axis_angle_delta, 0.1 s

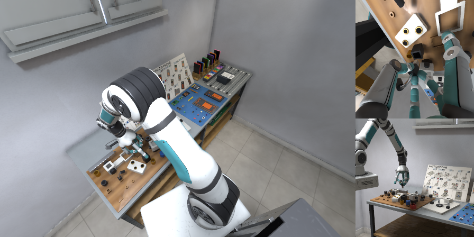R 495 147 160, -20 -29 -94, 61 -79 12, 13, tips 0 -16 146, 90 -29 145, 8 12 146, -8 11 146, -89 -29 145. Base. Camera 11 151 904, 58 -32 -75, -48 -88 0

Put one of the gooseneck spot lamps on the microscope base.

position: 1.2 -3.1 -0.1; rotation: -0.01 0.01 -1.00 9.0; gripper: 0.0; thumb: 0.0 1.9 -1.2; index: 0.0 0.0 0.0; middle: -0.5 -1.6 -1.0; ring: 0.6 -1.5 -1.0; little: 0.0 0.0 0.0
base: 0.0 0.0 0.0
